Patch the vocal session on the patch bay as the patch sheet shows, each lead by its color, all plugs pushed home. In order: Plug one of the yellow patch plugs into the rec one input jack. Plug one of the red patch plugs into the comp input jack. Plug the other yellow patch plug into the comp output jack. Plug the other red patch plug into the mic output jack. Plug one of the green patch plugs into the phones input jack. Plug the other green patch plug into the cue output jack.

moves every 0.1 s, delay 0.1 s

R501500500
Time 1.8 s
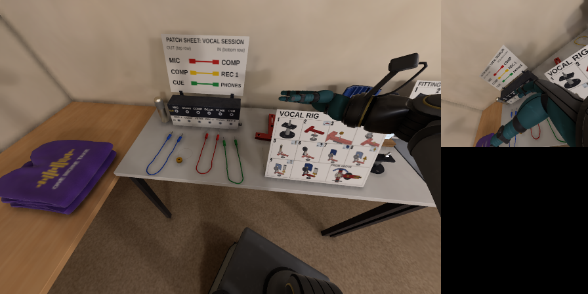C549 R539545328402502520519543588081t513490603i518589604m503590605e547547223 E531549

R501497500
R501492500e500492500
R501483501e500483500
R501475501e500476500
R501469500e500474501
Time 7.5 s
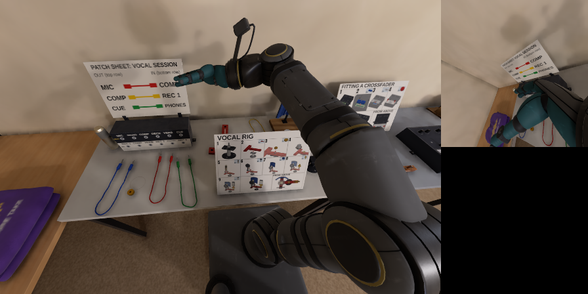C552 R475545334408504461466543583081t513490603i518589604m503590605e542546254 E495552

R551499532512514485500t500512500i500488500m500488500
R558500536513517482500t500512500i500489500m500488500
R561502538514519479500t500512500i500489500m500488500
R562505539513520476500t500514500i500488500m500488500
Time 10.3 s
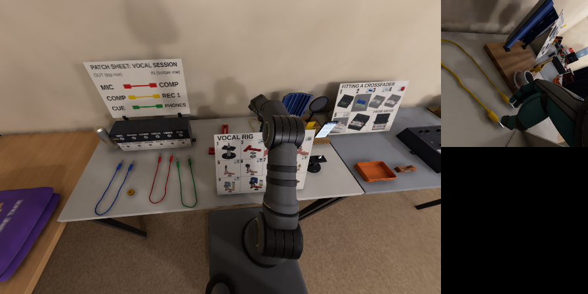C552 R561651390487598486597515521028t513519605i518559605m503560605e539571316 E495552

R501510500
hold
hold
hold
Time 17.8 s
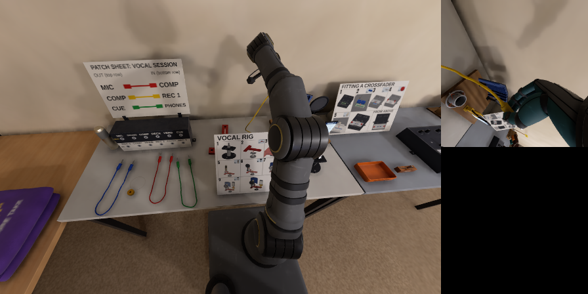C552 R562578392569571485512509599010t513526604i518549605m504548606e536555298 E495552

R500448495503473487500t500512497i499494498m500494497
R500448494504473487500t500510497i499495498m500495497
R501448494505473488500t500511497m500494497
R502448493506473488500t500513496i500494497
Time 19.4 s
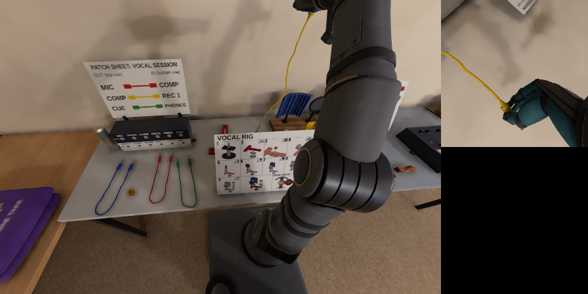C552 R563520388563528573424500565010t513526604i517549605m504548605e538546274 E495552

R500500500
hold
hold
hold
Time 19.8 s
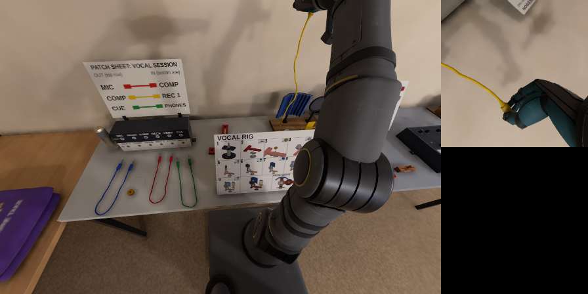C552 R563520388563528573424500565010t513526604i518548604m504548605e538546273 E495552

hold
hold
hold
hold
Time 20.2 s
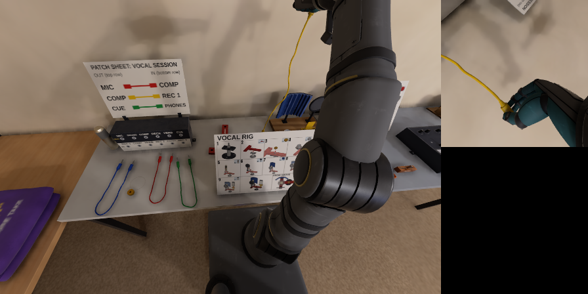C552 R563520388563528573424500565010t513526604i518548604m504548605e538546273 E495552

hold
hold
hold
hold
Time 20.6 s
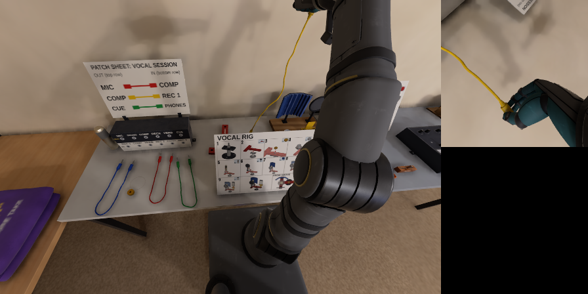C552 R563520388563528573424500565010t513526604i518548604m504548605e538546273 E495552

hold
hold
hold
hold
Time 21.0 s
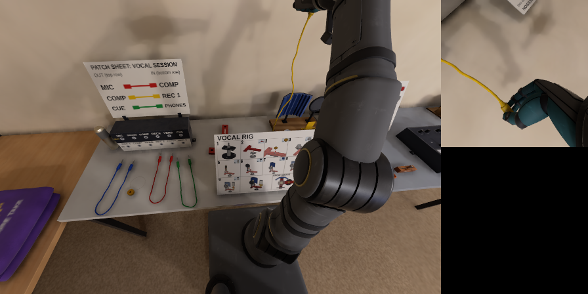C552 R563520388563528573424500565010t513526604i518548604m504548605e538546273 E495552

hold
hold
hold
hold
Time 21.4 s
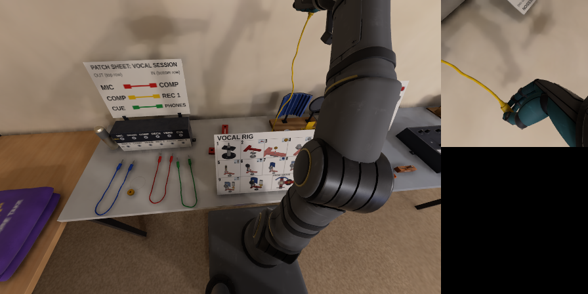C552 R563520388563528573424500565010t513526604i518548604m504548605e538546273 E495552

hold
hold
hold
hold
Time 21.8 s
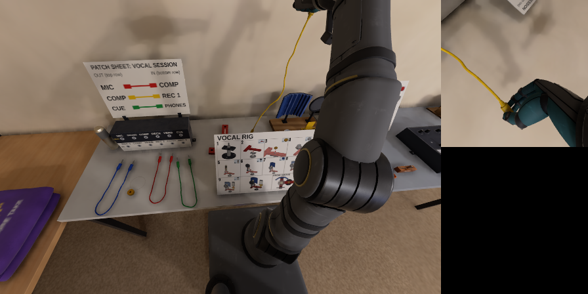C552 R563520388563528573424500565010t513526604i518548604m504548605e538546273 E495552

hold
hold
hold
hold
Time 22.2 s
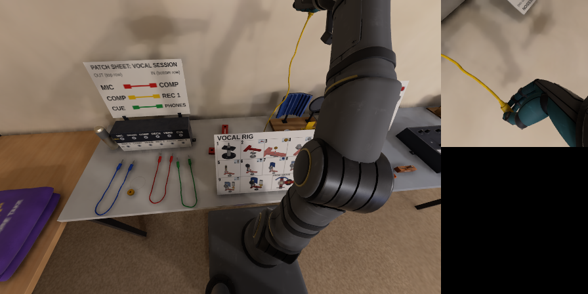C552 R563520388563528573424500565010t513526604i518548604m504548605e538546273 E495552

hold
hold
hold
hold
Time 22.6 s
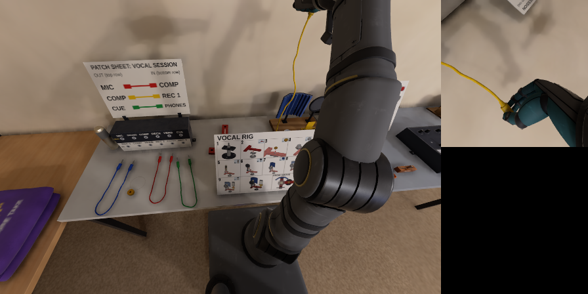C552 R563520388563528573424500565010t513526604i518548604m504548605e538546273 E495552

hold
hold
hold
hold
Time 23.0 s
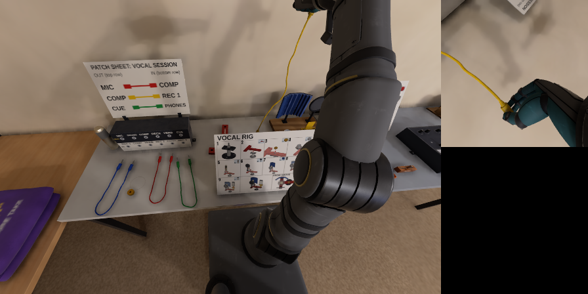C552 R563520388563528573424500565010t513526604i518548604m504548605e538546273 E495552

hold
hold
hold
hold
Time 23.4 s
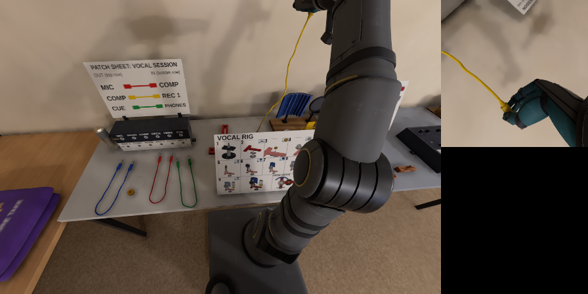C552 R563520388563528573424500565010t513526604i518548604m504548605e538546273 E495552

hold
hold
hold
hold
